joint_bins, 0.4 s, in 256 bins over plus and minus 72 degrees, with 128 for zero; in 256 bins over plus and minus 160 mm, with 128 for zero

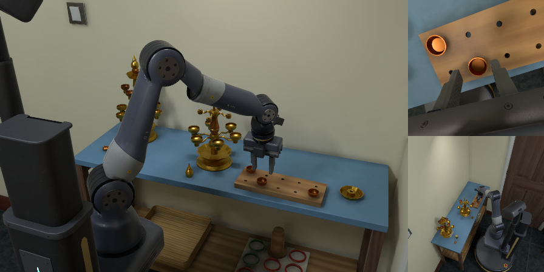R joints 47 31 84 8 58 -47, 406 -336 79, 17 -1 -99, -8 -100 0, 44. Torso joints 329. Base. Camera -704 -574 774, 83 33 -46, 36 -93 -1

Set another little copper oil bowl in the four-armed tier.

128 129 129 128 126 127 103 128 128 128 128
